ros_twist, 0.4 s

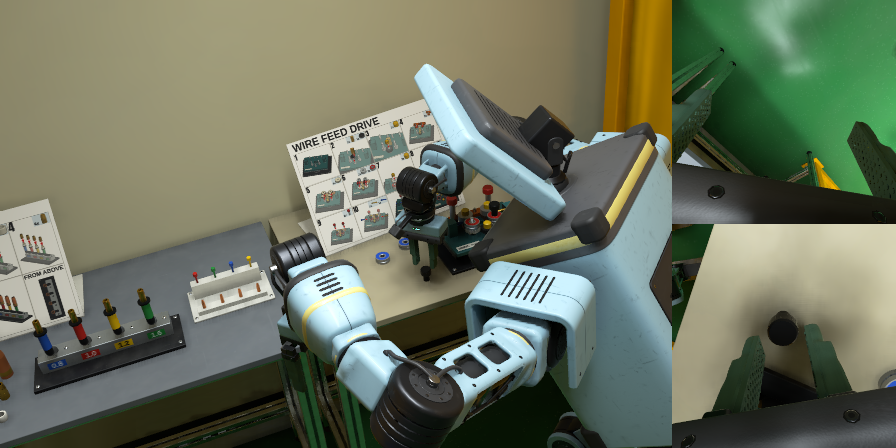R 462 -115 56, 0 0 -100, 100 3 0, 33. L 373 421 248, 0 0 -100, 0 100 0, 110. Base. Camera -248 1123 1118, 51 -67 -54, -84 -53 -14

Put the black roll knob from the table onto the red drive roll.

right_twist: {linear: {x: -0.003, y: 0.002, z: -0.063}, angular: {x: 0.02, y: 0.00, z: 0.00}}
right_gripper: {position: 0.033}
left_twist: {linear: {x: 0.000, y: 0.000, z: 0.000}, angular: {x: 0.00, y: 0.00, z: 0.00}}
left_gripper: {position: 0.110}
cmd_vel: {linear: {x: 0.000, y: 0.000}, angular: {z: 0.000}}
